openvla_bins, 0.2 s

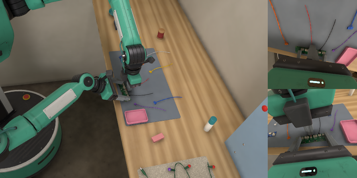R -46 4 1071, 74 15 66, 33 77 -54, 85. L -21 -6 1082, -11 61 79, 34 77 -54, 0. Camera 870, 10 -60 -79

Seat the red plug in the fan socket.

128 128 128 128 128 128 197 132 124 125 129 127 129 42
